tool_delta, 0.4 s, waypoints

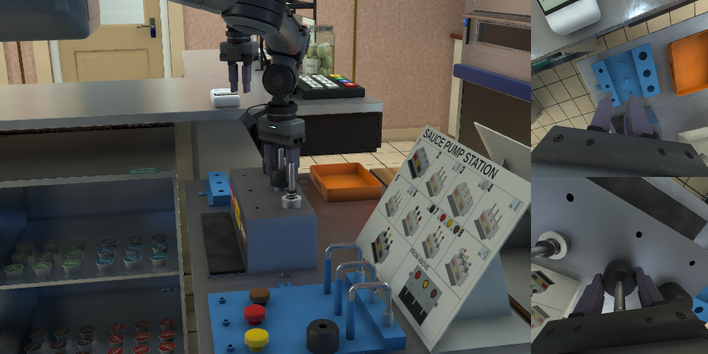R 29 411 1302, 0 100 0, -71 0 70, 50. L -73 286 1681, 0 100 0, 93 0 -36, 26. Base. Camera 561, -1 31 95, 100 2 0

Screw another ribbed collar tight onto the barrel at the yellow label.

R500499502500500545515 L500500500 B500500500
